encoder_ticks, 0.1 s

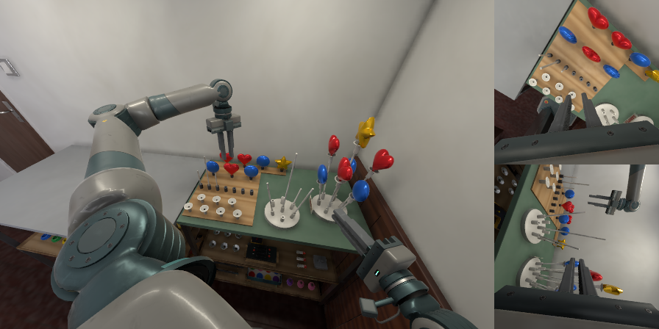R joints 10 2 -24 138 -140 66 -105, 499 86 240, 52 84 -12, 6 10 99, 9. L joints 101 84 -91 104 101 -100 -76, 457 545 241, -6 -12 -99, 99 -14 -5, 26. Torso joints 702. Base. Head 46 38. Camera 113 65 650, 54 57 -62, 72 -69 0
2167,2075,1778,3615,451,2800,848,9,3199,2999,1012,3236,3200,907,1189,26,702,0,0,2048,2573,2480

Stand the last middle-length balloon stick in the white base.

2167,2075,1778,3615,450,2800,848,10,3211,3067,1039,3252,3139,858,1124,25,702,0,0,2048,2572,2480
